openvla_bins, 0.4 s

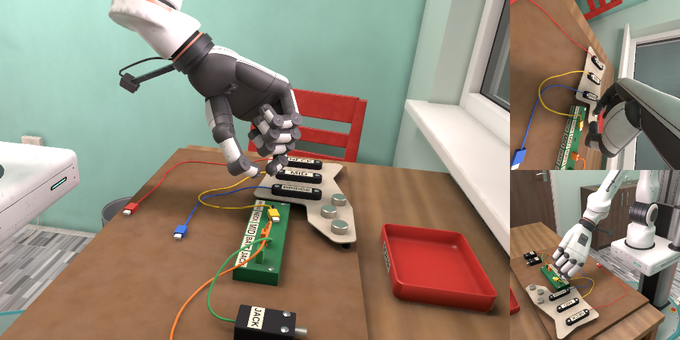R 18 10 620, 34 93 -17, 67 -11 73, 7, tips 24 46 154, 25 87 157, 9 61 106, -14 57 94, -31 56 84. Base. Camera 1106, 6 -92 -40

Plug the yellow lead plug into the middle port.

136 128 124 111 179 128 13 128 128 128 128 128 128 128 128 128 128 128 128 128 128 128 128 128 128
